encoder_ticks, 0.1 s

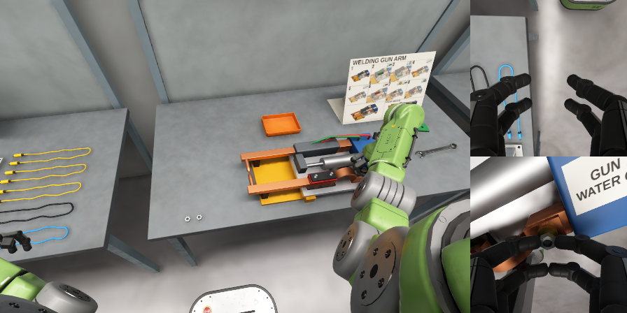R joints 42 28 32 35 129 132 -158, 453 -546 98, -16 7 -98, -38 -92 0, 13, tips 19 -15 131, 18 14 130, -18 7 128, -18 -8 128. L joints 57 -19 80 53 62 -150 5, 303 534 183, 0 0 -100, -100 0 0, 45, tips 18 31 147, 18 -30 147, -18 -30 147, -18 30 147. Torso joints 801. Base. Head -9 54. Camera 105 -11 806, 57 -9 -81, -15 -99 0
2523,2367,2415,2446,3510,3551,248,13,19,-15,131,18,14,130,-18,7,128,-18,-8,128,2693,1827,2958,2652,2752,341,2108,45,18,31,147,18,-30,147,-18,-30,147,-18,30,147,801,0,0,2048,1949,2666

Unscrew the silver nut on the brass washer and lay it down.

2520,2359,2434,2441,3500,3556,204,0,19,-11,129,18,9,128,-18,7,128,-18,-8,128,2693,1827,2959,2652,2752,341,2108,45,18,31,147,18,-31,147,-18,-31,147,-18,31,147,801,0,0,2048,1950,2666
